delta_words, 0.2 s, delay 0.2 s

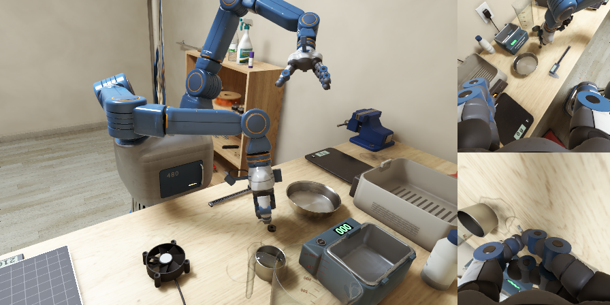R 119 445 558, 20 91 -37, 12 35 93, 0, tips 0 -24 117, 15 -6 111, -15 -19 89. L 244 192 884, -13 67 -73, -95 14 29, 115, tips 0 72 116, 15 -71 117, -15 -71 117. Camera 495, 3 46 89, 100 -6 0

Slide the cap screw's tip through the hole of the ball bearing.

R right 9 up 9 away 1 tipaway 7 cw 7 tipright 14t500502499i499496497m500500500 L right 0
